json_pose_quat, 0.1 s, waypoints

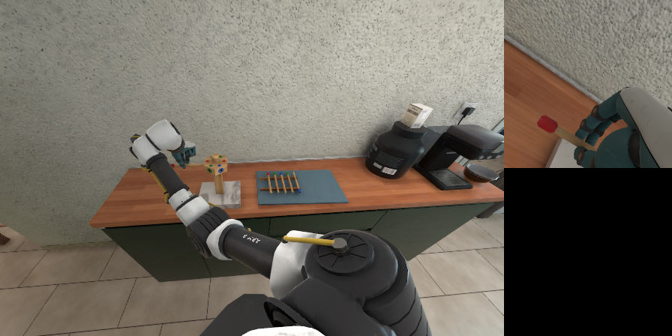R 643 -238 219, 2 2 -100, 75 -66 0, 5, tips 15 36 124, 23 56 125, 6 56 125, -10 43 56, -22 42 51. Base. Head -44 40. Camera 54 -61 659, 55 -53 -65, -69 -72 0
{"arm": {"position": [0.643, -0.238, 0.219], "rotation": [0.005, -0.910, -0.415, -0.011], "gripper": 0.005, "thumb": [0.015, 0.036, 0.124], "index": [0.023, 0.056, 0.125], "middle": [0.006, 0.056, 0.125], "ring": [-0.010, 0.043, 0.056], "little": [-0.022, 0.042, 0.051]}, "base": [0.000, 0.000, 0.000], "head": [-0.768, 0.700]}

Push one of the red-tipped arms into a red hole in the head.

{"arm": {"position": [0.637, -0.245, 0.221], "rotation": [0.008, -0.910, -0.415, -0.018], "gripper": 0.000, "thumb": [0.017, 0.053, 0.118], "index": [0.022, 0.046, 0.122], "middle": [0.006, 0.050, 0.122], "ring": [-0.011, 0.042, 0.056]}, "base": [0.000, 0.001, 0.000], "head": [-0.760, 0.698]}
